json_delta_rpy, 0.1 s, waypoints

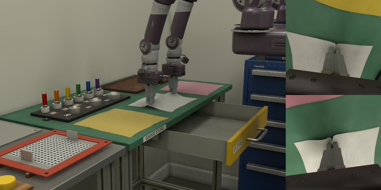R 481 -96 869, 0 0 -100, -100 2 0, 2. L 485 103 869, -1 0 -100, 100 -2 -1, 3. Base. Camera -280 1433 1262, 50 -83 -23, -86 -51 -1

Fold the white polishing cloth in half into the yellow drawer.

{"right": {"position": {"x": -0.6, "y": 0.1, "z": 40.6}, "rotation": {"roll": 0.0, "pitch": -0.3, "yaw": -0.1}, "grip": 0.00}, "left": {"position": {"x": -0.4, "y": 1.0, "z": 40.1}, "rotation": {"roll": 0.5, "pitch": 0.1, "yaw": 0.1}, "grip": 0.05}, "base": {"forward": -0.2, "left": 0.3, "turn_left": 0.0}}
